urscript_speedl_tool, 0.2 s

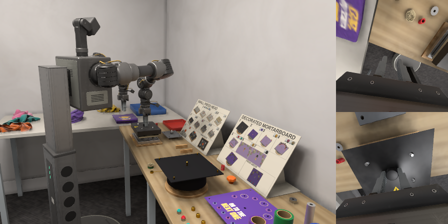R -150 492 1697, 0 100 0, 35 0 -94, 31. L -338 444 1936, 0 100 0, 48 0 -88, 28. Base. Camera 611, 0 23 97, 100 -1 0

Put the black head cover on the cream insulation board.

speedl(in_tool([0.000, -0.002, 0.007, 0.00, 0.00, 0.00]), a=5) # right
rq_move(206) # right
speedl(in_tool([0.000, 0.000, 0.000, 0.00, 0.00, 0.00]), a=5) # left
rq_move(191) # left
set_base([0.000, 0.000, 0.00])
